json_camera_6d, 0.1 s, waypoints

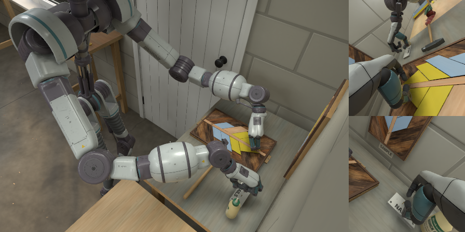R 300 314 1083, 11 73 67, 91 20 -37, 3, tips 24 41 133, 27 75 136, 9 54 92. L 385 146 1251, 14 80 59, 21 -60 77, 3, tips 24 -41 133, 27 -75 135, 8 -54 93. Base. Camera 1897, 3 -69 -73
{"right": {"position": [0.300, 0.314, 1.083], "rotation": [0.409, -0.652, 0.639, 0.906, 0.202, -0.373], "gripper": 0.003, "thumb": [0.024, 0.041, 0.133], "index": [0.027, 0.075, 0.136], "middle": [0.009, 0.054, 0.092]}, "left": {"position": [0.385, 0.146, 1.251], "rotation": [-0.968, -0.011, 0.251, 0.206, -0.604, 0.770], "gripper": 0.003, "thumb": [0.024, -0.041, 0.133], "index": [0.027, -0.075, 0.135], "middle": [0.008, -0.054, 0.093]}, "base": [0.000, 0.000, 0.000]}

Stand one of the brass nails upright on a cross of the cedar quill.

{"right": {"position": [0.300, 0.313, 1.083], "rotation": [0.408, -0.650, 0.641, 0.907, 0.207, -0.368], "gripper": 0.003, "thumb": [0.024, 0.041, 0.133], "index": [0.027, 0.075, 0.136], "middle": [0.009, 0.054, 0.092]}, "left": {"position": [0.385, 0.156, 1.262], "rotation": [-0.968, -0.004, 0.250, 0.201, -0.609, 0.768], "gripper": 0.003, "thumb": [0.024, -0.042, 0.134], "index": [0.027, -0.076, 0.135], "middle": [0.009, -0.054, 0.093]}, "base": [-0.001, 0.000, 0.000]}
